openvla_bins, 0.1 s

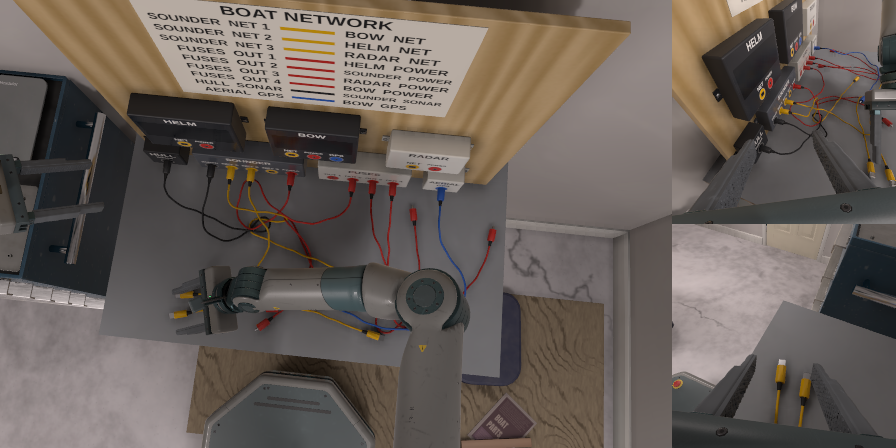R -332 187 1190, -70 26 66, -16 -97 21, 75. L -462 -72 1041, 76 -15 64, 35 92 -20, 77. Base. Camera 1271, 0 -21 -98

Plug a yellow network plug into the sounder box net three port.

127 129 130 128 128 128 150 128 128 128 128 128 128 154 128 128 128
